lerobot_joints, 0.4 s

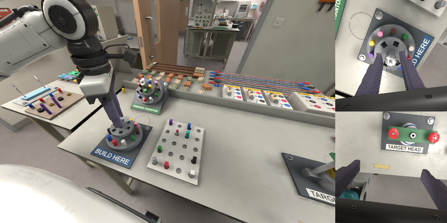R joints 132 67 -94 111 -60 116 -129, 337 -324 203, 0 0 -100, 0 -100 0, 128. L joints 102 67 -74 127 111 -108 10, 325 276 108, 0 0 -100, -80 -60 0, 35. Torso joints 306. Base. Head 21 43. Camera 147 30 381, 68 27 -68, 36 -93 0
{"right_j1.pos": 131.8, "right_j2.pos": 67.0, "right_j3.pos": -93.6, "right_j4.pos": 111.2, "right_j5.pos": -60.3, "right_j6.pos": 115.6, "right_j7.pos": -129.5, "right_grip.pos": 100, "left_j1.pos": 102.2, "left_j2.pos": 67.4, "left_j3.pos": -74.0, "left_j4.pos": 126.9, "left_j5.pos": 110.8, "left_j6.pos": -108.5, "left_j7.pos": 10.1, "left_grip.pos": 27, "t1.pos": 306.4, "forward.pos": 0.0, "left.pos": 0.0, "turn_left.pos": 0.0, "pan.pos": 21.3, "tilt.pos": 43.0}

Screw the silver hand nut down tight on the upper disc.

{"right_j1.pos": 131.7, "right_j2.pos": 67.1, "right_j3.pos": -93.7, "right_j4.pos": 111.3, "right_j5.pos": -60.3, "right_j6.pos": 115.6, "right_j7.pos": -129.4, "right_grip.pos": 100, "left_j1.pos": 106.3, "left_j2.pos": 67.7, "left_j3.pos": -78.7, "left_j4.pos": 126.9, "left_j5.pos": 111.3, "left_j6.pos": -107.0, "left_j7.pos": 59.9, "left_grip.pos": 27, "t1.pos": 306.8, "forward.pos": -0.2, "left.pos": 0.0, "turn_left.pos": 0.0, "pan.pos": 21.4, "tilt.pos": 43.0}
